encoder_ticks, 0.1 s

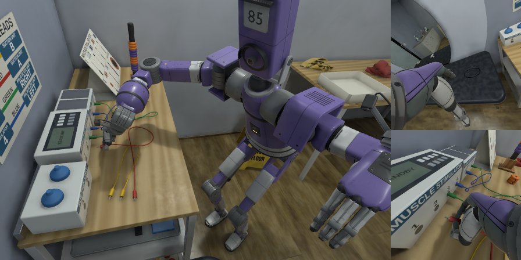R joints 110 57 -92 100 -128 94 -20, 561 -353 814, 42 7 -91, -26 -95 -20, 2, tips 18 34 106, 18 57 108, 7 45 62, -10 43 55. L joints 35 94 50 113 99 -103 26, 372 389 1165, 0 0 -100, -100 0 0, 96, tips 15 12 123, 21 -106 124, 4 -106 125, -13 -107 122. Torso joints 340. Base. Camera 728 386 1517, -52 -57 -64, -78 62 8
3303,2699,1006,3187,589,3117,1825,2,18,34,106,18,57,108,7,45,62,-10,43,55,2447,3114,2613,3331,3173,879,2347,96,15,12,123,21,-106,124,4,-106,125,-13,-107,122,340,0,0,2048

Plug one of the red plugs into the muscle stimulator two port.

3295,2665,1017,3105,609,3127,1852,0,19,48,98,21,43,99,7,45,63,-10,43,56,2448,3114,2614,3331,3173,877,2347,96,15,12,123,21,-106,124,4,-106,125,-13,-107,122,340,0,0,2048
